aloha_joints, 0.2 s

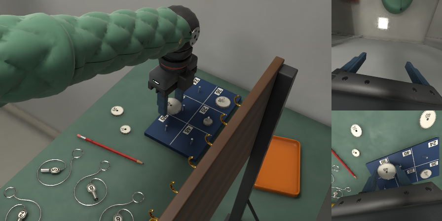R joints -10 118 -10 102 115 -66 97, 620 -705 919, 0 1 -100, 100 0 0, 48. L joints 111 28 -85 108 112 -97 82, 641 -23 1133, 0 0 -100, 0 100 0, 110. Torso joints 536. Camera 125 -1078 1564, 53 42 -73, 65 -76 4
[1.938, 0.492, -1.490, 1.888, 1.955, -1.702, 1.436, 1.00, -0.170, 2.056, -0.173, 1.784, 2.007, -1.144, 1.689, 0.44, 0.536]

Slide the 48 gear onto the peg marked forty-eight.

[1.937, 0.491, -1.491, 1.888, 1.954, -1.701, 1.436, 1.00, -0.101, 2.029, -0.256, 1.732, 1.998, -1.165, 1.608, 0.36, 0.537]
